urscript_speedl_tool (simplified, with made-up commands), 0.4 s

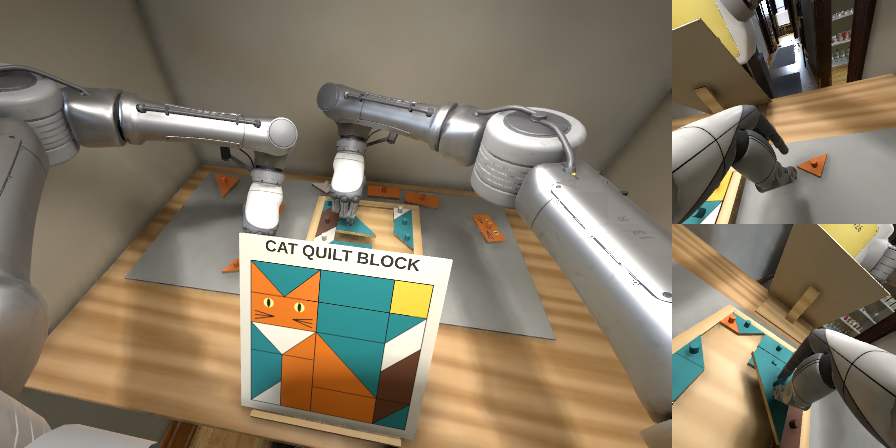R 36 457 472, -1 100 -1, -20 -1 -98, 1, tips 17 38 134, 17 62 135, 7 49 68, -11 47 60. L -186 467 384, -30 95 -5, -16 0 99, 11, tips 15 -31 134, 17 -70 135, 7 -47 80, -11 -43 71. Base. Camera 544, 0 71 70, 100 0 0

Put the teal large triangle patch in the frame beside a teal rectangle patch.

right: speedl(in_tool([-0.004, 0.000, 0.004, -0.02, 0.01, -0.04]), a=5)
right: rq_move(255)
right: set_thumb([0.000, 0.000, 0.000])
right: set_index([0.000, 0.000, 0.000])
right: set_middle([0.000, 0.000, 0.000])
right: set_ring([0.000, 0.000, 0.000])
left: speedl(in_tool([0.045, -0.002, 0.055, -0.10, 0.10, 0.26]), a=5)
left: rq_move(228)
left: set_thumb([0.000, 0.000, 0.000])
left: set_index([0.000, 0.000, 0.000])
left: set_middle([0.000, 0.000, 0.000])
left: set_ring([0.000, 0.000, 0.000])
set_base([0.000, 0.000, 0.000])
